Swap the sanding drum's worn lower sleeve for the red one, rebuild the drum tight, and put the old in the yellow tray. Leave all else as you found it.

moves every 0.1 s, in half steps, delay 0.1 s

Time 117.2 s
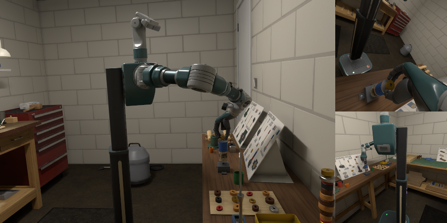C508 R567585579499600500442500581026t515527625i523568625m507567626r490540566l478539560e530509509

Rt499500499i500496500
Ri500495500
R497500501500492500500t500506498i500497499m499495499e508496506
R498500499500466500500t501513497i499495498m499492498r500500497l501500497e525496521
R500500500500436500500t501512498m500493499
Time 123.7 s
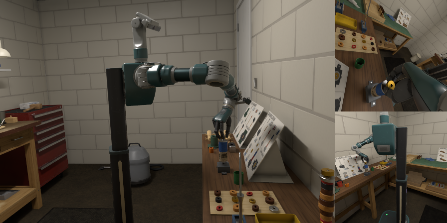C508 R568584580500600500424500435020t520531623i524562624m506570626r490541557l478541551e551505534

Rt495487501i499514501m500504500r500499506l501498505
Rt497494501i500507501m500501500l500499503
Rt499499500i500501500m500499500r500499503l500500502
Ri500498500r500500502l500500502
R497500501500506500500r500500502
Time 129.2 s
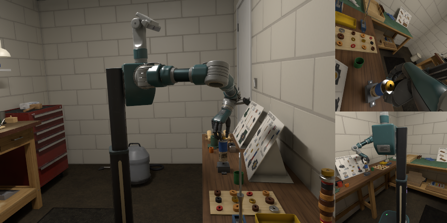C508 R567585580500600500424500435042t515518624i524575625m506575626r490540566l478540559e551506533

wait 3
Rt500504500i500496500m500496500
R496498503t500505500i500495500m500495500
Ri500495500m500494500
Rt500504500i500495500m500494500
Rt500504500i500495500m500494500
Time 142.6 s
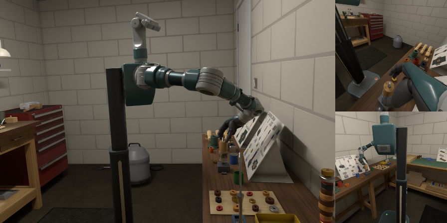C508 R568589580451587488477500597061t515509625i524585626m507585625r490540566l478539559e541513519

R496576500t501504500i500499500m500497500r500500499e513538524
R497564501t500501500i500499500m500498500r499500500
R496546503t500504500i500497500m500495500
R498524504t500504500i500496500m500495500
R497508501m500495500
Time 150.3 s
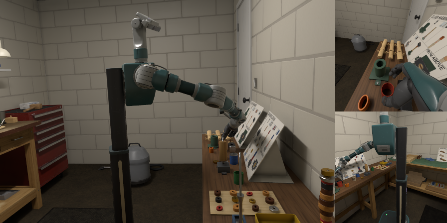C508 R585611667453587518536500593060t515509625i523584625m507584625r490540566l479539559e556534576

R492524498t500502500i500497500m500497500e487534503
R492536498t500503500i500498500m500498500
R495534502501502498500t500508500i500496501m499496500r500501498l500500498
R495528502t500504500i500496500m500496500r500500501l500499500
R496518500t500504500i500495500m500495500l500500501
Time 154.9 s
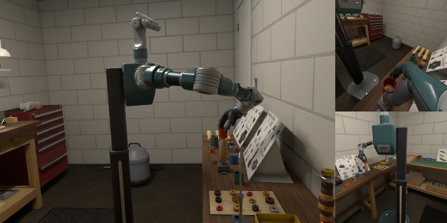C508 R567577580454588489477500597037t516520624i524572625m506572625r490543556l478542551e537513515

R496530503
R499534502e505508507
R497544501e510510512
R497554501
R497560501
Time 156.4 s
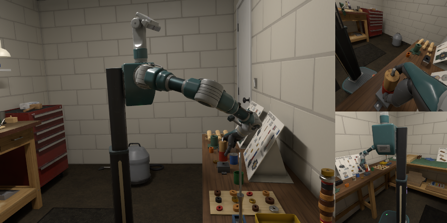C508 R567605580455589490477500597042t516517625i524574625m506575626r490543556l478542551e540525521

Rr500498506l500499504
Rt500496500r500499504
Rr500499503l501499506
Rr500498503
R498498504r500498503l501499504
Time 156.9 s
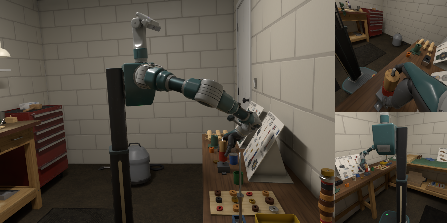C508 R567605580455589490477500597058t515510625i524583625m506583625r490541561l478540555e540525521

Rr500499503
hold
R497498501r500501501
Rr500501501
R497486501r500501501
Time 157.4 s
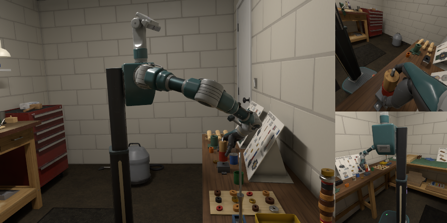C508 R567605580455589490477500597059t515510625i524583625m506584625r490540565l479539559e540525521

R497464501r500501501e501482494
R497438501e495466484
R496420503e490462479
R496410503e488462479
R499408502
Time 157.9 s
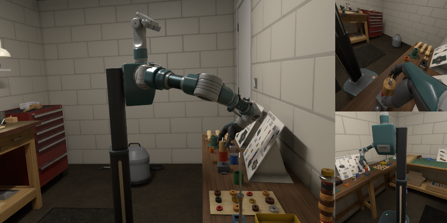C508 R567592580456589490477500597059t515510625i524583625m506584625r490541566l479539559e539519518

R507420513501494498500
R520438532502484492500
R537466556505472485500i500501500
R551492577509458478500
R553522582512448472500m500501500e562510591
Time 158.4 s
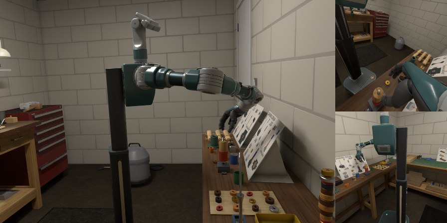C508 R574576588465593487463499593059t515510625i524584625m506584625r490541566l479539559e541513520

R548552573517444470500e553522591
R537576556521444472500t500499500e534534575
R522594536521444475500
R512598521520450479500
R505594512517462484500
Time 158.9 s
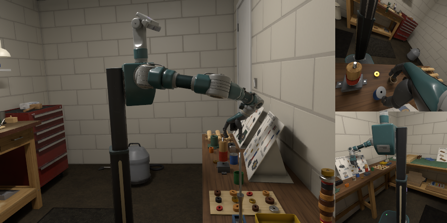C508 R585594603493599493423499564060t515509625i524584625m506584625r490541566l479539559e553520541

R501574507513476488500
R499550502507488495500
R497526501e501510512
hold
hold
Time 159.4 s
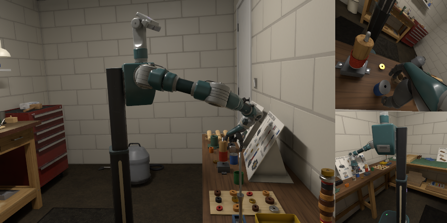C508 R586609604499600500414500551060t515509625i524584625m506584625r490541566l479539559e553529547

hold
hold
R497518501499498497500t500501500i500499500m500499500
R497534501t500506500i500497500m500497500r500500499l500500499
R496538500t500504500i500495500m500495500r500500501l500500501
R497528501t500504500i500495500m500495500
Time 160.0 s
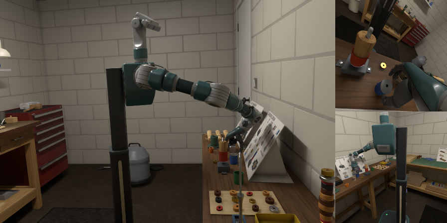C508 R586613604500600500414500551058t515510625i524583625m506583625r490541565l479539559e553531548

R497514501t500504500i500495500m500495500l500500501
Ri500495500m500495500
R497498501t499504500i500495500m500495500
Rt499504500i500495500m500495500
Rt500504500i500495500m500495500
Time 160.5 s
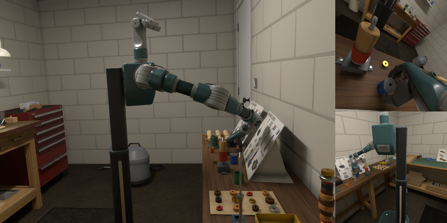C508 R586616604501600500414501551044t515516625i524575626m506575626r490541567l478539560e553533549

Rt500504500i500495500m500495500
Rt500501500i500499500m500499500
Rt500506499i500498499m500498499r500500499l500500499
R497496501t501511498i499496499m500496498r500500497l501500497
R497476501t501513498i499495499m500495498
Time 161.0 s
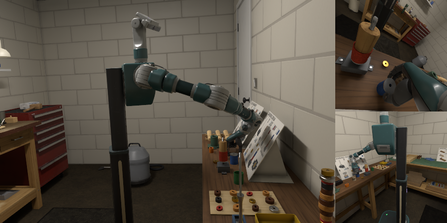C508 R586616604501600500414501551039t515518625i524571626m506572626r490541566l478539560e553533549

R497452501500498500500r500500497l501501497
R497424501500494500500t501512498i500493499m500493498r499500497l501500497e506458483
R494404499500488500500e509448482
R491392496500484500500r500500497l500500498e504446478
R488392492500482500500e502450479
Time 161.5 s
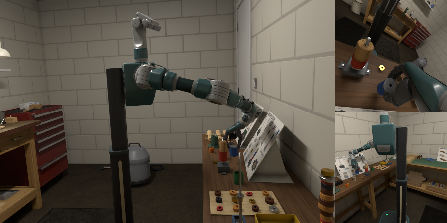C508 R586602604501600500412501547036t515520625i524571625m506572625r490540562l479539555e554525545

R486394484500480500500r500501497l500500498e500450478
R479396479499478502500e496454476
R470402467499478502500r500501497l500501498e491456469
R461412456499478502500e481460457
R451432442499480502500e470466443
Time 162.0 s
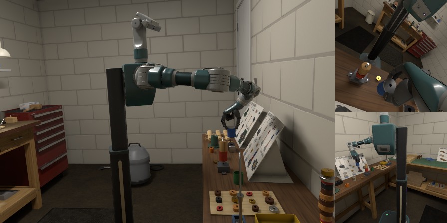C508 R582575599501600500405501530036t515520625i524571626m506572625r490541558l479540553e552512537

R442456433499482502500i499494499r499501499l500501499
R442488433499484502500
R451512442500488500500
R468530466499494502500
R486532488
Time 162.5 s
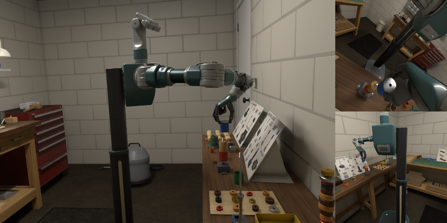C508 R569566582501600501401501515036t515520625i524571626m506572625r490542556l478541551e543507521

R496520500499498502500
hold
hold
hold
hold
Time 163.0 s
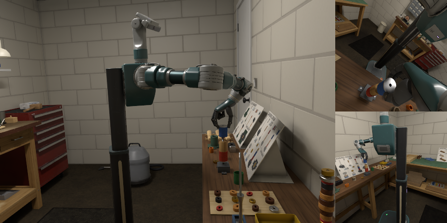C508 R567571580500600500401500513036t515520625i524571626m506572625r490542556l478541551e542509520

hold
R496516503498500499500
R496530503496500498500
R496536503
R497532501e501508503
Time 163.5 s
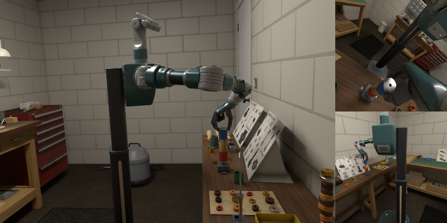C508 R567574580500600499401501513036t515520625i524571626m506572625r490542556l478541551e542510521

R497530501e501508503
R496532500e501510503
R497534501e501514503
R499526502e501512503
R498518504e501510503
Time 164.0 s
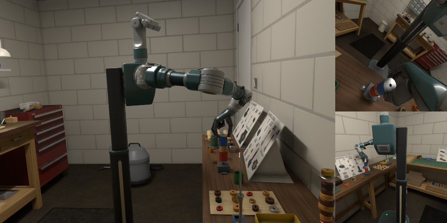C508 R567584580500600499401501513036t515520625i524571626m506571625r490542556l478541551e543513522

R496512503e503502504
Re500500500
hold
hold
R499510502
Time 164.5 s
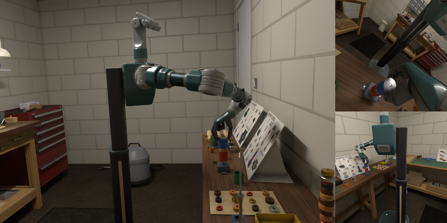C508 R567586580501600499401501513036t515520625i524571626m506571625r490542556l478541551e543514522

R497520501t500509498i499495499m500496499r500501499
R497522501t500503500i500498500m500499500r500501500
R499516502t500499500i500501500m500501500r500499500
R499508502t500499500i500501500m500501500r500499500
Rt500498500i500502500m500502500
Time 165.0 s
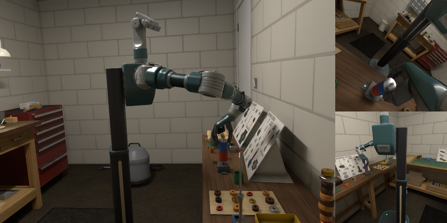C508 R567590580500600499401501513039t516519625i524572626m506573625r490542556l478541551e543516523

Rt500498500i500502500m500502500
R497500501t500495500i500507500m500506500r500500502l500499501
Rt500491500i500511500m500509500r500499504l501498503
Rt500493500l501498505
Rt500496500i499505500r500499506
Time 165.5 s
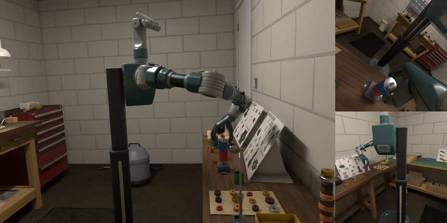C508 R567591580501600499401501513054t515512625i524581626m506581625r490541559l478540553e543516523

hold
R496490503r500500504l500500502
R496468503r500500502
R497446505r500500502l500500502
R496434512500496500500
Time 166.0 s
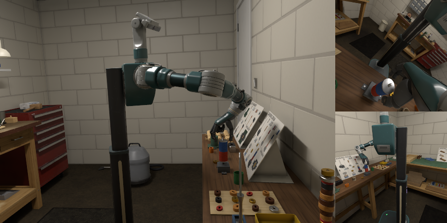C508 R567586580501600499401501513059t515509625i523584626m506583625r490540565l478539557e543515522

R494440530500492500500i500501500l501500502e514478516
R488464565500484500500t500505500i500499500m500498500l501500501e532482543
R482498589500474500500t500501500i500500499m500499500
R481536596500468500500t500502500i500497500m500499500
R484566581500464500500i500501500
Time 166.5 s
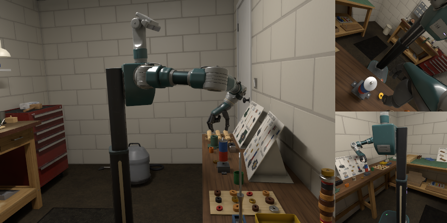C508 R565578594501600499400501499056t515512625i523584625m506582625r490540566l479539559e548511530

R488588561502462501500t500505499i500499500m500497499r500500499
R490600542502462501500t500503500i500496500m500497500r500500501e522546573
R492606530503462499500i500498500m500498500r501500500
R495604520501466498500r500500501
R495598511501474498500i500499500
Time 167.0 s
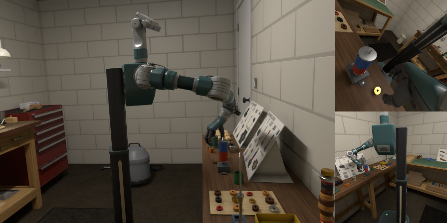C508 R563603607500600500406500466050t515515625i523581626m506579625r491540566l479539559e556523550

R496582504501482498500t500505500i500497500m500497500r499500499
R497556501t499500500i500500499m501500500r500500499
R499530502i500499500m500499500r500500499e499512515
R499512502500500500500t500498500m500501500r500500501
hold
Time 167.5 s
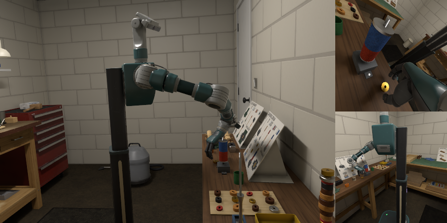C508 R562619608500600500410500456049t515515625i523580625m507578625r490540566l479539559e555533557

R497498501
hold
R497504501t500501500
R499522502498498499500t500507499i500497499m500497499r500500499
R497534501t500504500i500496500m500496500
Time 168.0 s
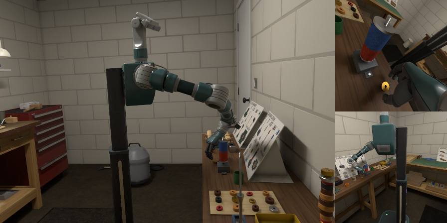C508 R562620608500600500410500456048t515516625i523579626m506579625r490540566l479539559e555533558

R497532501t500505500i500495500m500495500
R497522501t500503500i500496500m500496500
Rt500504500i500495500m500496500
R497502501t500504500i500495500m500496500
Rt500504500i500495500m500496500
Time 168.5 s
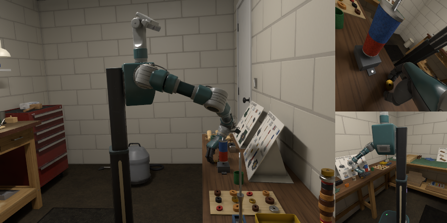C508 R562626608500600500411500455034t515523624i523572625m506572625r490540566l479539559e554537561

Rt500504500i500495500m500496500
Rt500504500i500495500m500496500
Rt500504500i500495500m500496500
Rt499500500i501500500m500496500
Rt500502499i500498499m500499500
Rt500509498i499495499m500498499r500500499l500500499
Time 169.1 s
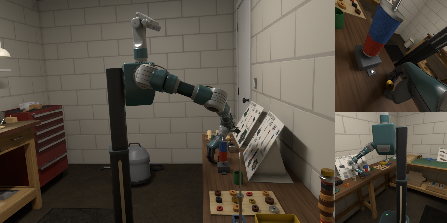C508 R562626608500600500411500455025t515526625i524566626m506566625r490540566l479539559e554536560

Rt501514496i499493498m500496498r500500497l500500497
R497492501t501512497i499494499
R497472501t501512497m500495498r500500497l501501497
R497446501500498500500i499494498r500500497l501501498
R497420501500496500500l501501498e510456476
